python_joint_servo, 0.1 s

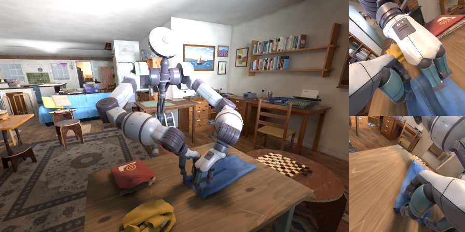R joints 91 30 -80 72 107 -68 -74, 761 -57 814, 0 -1 -100, -26 96 0, 38, tips 22 29 153, 30 87 155, 6 88 155. L joints 85 19 -65 62 83 -61 -44, 852 -27 816, -1 1 -100, -26 96 1, 38, tips 21 -29 153, 30 -87 154, 6 -87 155. Torso joints 472. Base. Camera 1388 -336 1308, -92 30 -27, 31 95 -2
right.servo_j([1.583, 0.527, -1.400, 1.249, 1.872, -1.192, -1.288])
right.gripper.move(0.038)
right.move_thumb(0.022, 0.029, 0.153)
right.move_index(0.030, 0.087, 0.155)
right.move_middle(0.006, 0.088, 0.155)
left.servo_j([1.476, 0.325, -1.128, 1.087, 1.452, -1.069, -0.761])
left.gripper.move(0.038)
left.move_thumb(0.021, -0.029, 0.153)
left.move_index(0.030, -0.087, 0.154)
left.move_middle(0.006, -0.087, 0.155)
torso.move(0.472)
base.move(0.000, 0.000, 0.000)

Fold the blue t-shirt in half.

right.servo_j([1.577, 0.524, -1.400, 1.242, 1.870, -1.189, -1.294])
right.move_thumb(0.021, 0.029, 0.153)
right.move_middle(0.006, 0.087, 0.155)
left.servo_j([1.471, 0.322, -1.127, 1.079, 1.451, -1.065, -0.767])
left.move_thumb(0.021, -0.030, 0.153)
